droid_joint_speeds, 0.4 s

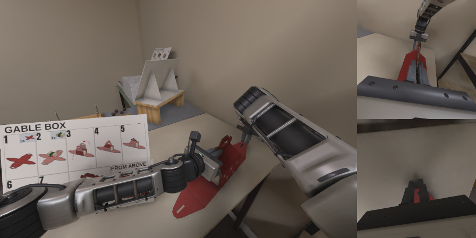R joints 97 19 122 50 -119 -69 9, 466 -568 23, 0 0 -100, -95 -33 0, 13. L joints 68 -2 -92 96 8 -31 -118, 369 -284 138, 32 -92 -24, -95 -33 0, 5. Torso joints 448. Base. Head -22 29. Camera 124 -33 448, 81 -33 -48, -38 -93 0

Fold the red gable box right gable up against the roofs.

[0.28, 0.06, -0.05, -0.11, -0.19, -0.65, 0.09, 0.89, 0.01, 0.00, 0.00, 0.01, 0.01, 0.00, 0.00, 1.00, -0.003, 0.000, 0.000, 0.000, 0.00, 0.00]
